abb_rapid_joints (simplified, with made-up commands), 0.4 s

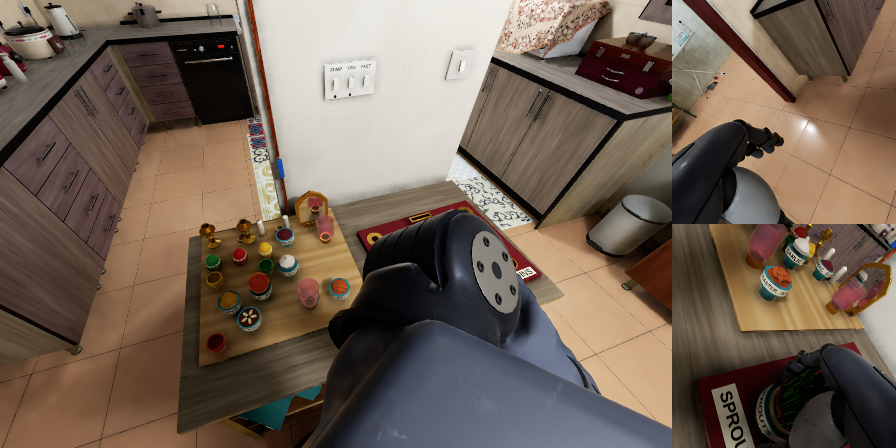R joints -50 0 65 106 80 -67 -71, 60 -503 49, 0 0 -100, 100 0 0, 70, tips 15 4 125, 21 89 125, 4 89 126, -12 89 122, -28 91 109. L joints 60 92 -67 141 52 -69 69, 399 340 297, 0 0 -100, -98 -20 0, 96, tips 15 12 123, 21 -106 124, 4 -106 125, -13 -107 122, -28 -104 102. Torso joints 815. Base. Head -61 47. Camera 88 -70 726, 33 -60 -73, -88 -48 0
T_ROB_R: MoveAbsJ [-50.4,-0.1,65.1,106.5,80.0,-67.0,-71.2], v10, fine, tool0;
T_ROB_R: g_MoveTo 69.7;
T_ROB_R: Set_thumb [15.1,4.3,124.6];
T_ROB_R: Set_index [21.2,88.7,125.5];
T_ROB_R: Set_middle [3.5,89.2,125.6];
T_ROB_R: Set_ring [-12.4,88.9,121.9];
T_ROB_R: Set_little [-28.1,90.8,108.7];
T_ROB_L: MoveAbsJ [60.4,92.3,-66.6,141.2,51.9,-68.9,68.6], v10, fine, tool0;
T_ROB_L: g_MoveTo 96.0;
T_ROB_L: Set_thumb [15.1,12.0,123.1];
T_ROB_L: Set_index [21.1,-105.7,124.2];
T_ROB_L: Set_middle [4.0,-106.2,125.3];
T_ROB_L: Set_ring [-12.5,-106.9,121.5];
T_ROB_L: Set_little [-28.1,-104.4,102.2];
Set_torso [814.7];
Set_base [0.0,0.0,0.0];
Set_head [-61.5,47.1];

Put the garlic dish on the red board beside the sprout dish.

T_ROB_R: MoveAbsJ [-52.0,0.1,66.4,109.3,80.9,-68.1,-68.8], v50, fine, tool0;
T_ROB_R: g_MoveTo 71.0;
T_ROB_R: Set_thumb [15.1,4.1,124.6];
T_ROB_R: Set_index [21.2,89.4,125.4];
T_ROB_R: Set_middle [3.6,90.1,125.6];
T_ROB_R: Set_ring [-12.4,90.3,121.8];
T_ROB_R: Set_little [-27.8,91.2,108.6];
T_ROB_L: MoveAbsJ [60.4,92.4,-66.6,141.2,51.9,-68.8,68.6], v10, fine, tool0;
